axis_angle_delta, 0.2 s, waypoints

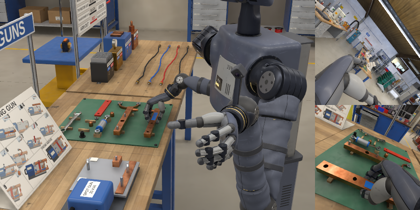R 202 -504 28, 23 21 -95, 86 -51 9, 22, tips 15 27 124, 21 64 125, 4 64 125, -13 64 122, -28 65 109. L 462 489 501, 100 7 4, 8 -99 -11, 96, tips 15 12 123, 21 -106 124, 4 -106 125, -13 -107 122, -28 -104 102. Base. Camera 737 1124 872, -30 -86 -41, -94 33 -1

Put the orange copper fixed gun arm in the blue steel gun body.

right position: 0.1 0.0 0.2; rotation: 0.07 -0.13 -0.99 0.4; gripper: 0.7; thumb: 0.4 3.3 -1.3; index: 0.0 -1.6 -0.6; middle: 0.1 -1.0 -0.4; ring: 0.1 -0.6 -0.2; little: 0.1 -0.3 0.0
left position: 0.0 0.0 0.0
base: 0.0 0.0 0.0
